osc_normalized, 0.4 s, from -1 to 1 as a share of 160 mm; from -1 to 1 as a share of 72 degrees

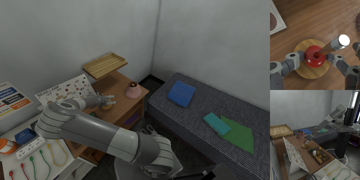R 692 135 841, 53 -30 -79, -32 -94 14, 47, tips 0 -36 175, 30 95 176, 0 34 178, -30 108 170. Base. Camera 13 123 1650, 62 -29 -73, -43 -90 0

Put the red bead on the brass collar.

[0.001, -0.002, -0.058, 0.000, 0.000, 0.000, 0.58, 0.000, -0.012, 0.007, 0.000, 0.000, 0.000, 0.000, 0.003, 0.008, 0.000, 0.000, 0.000, 0.000, 0.000, 0.000]
